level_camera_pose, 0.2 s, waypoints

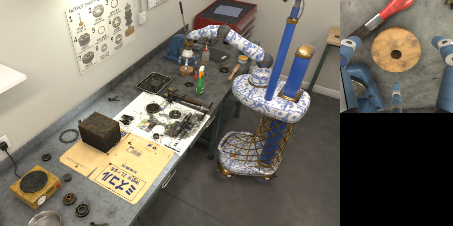R 149 1178 1932, -1 100 -1, -94 -1 -34, 134, tips 0 -75 147, 65 37 147, -65 38 147. Base. Camera 1248, 1 66 75, 100 -1 0
R537794733499600499406499466134t500500500i500500500m500500500 B500500500

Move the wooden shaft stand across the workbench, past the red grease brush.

R537802733499600499406499466125t500505500i496498500m504497500
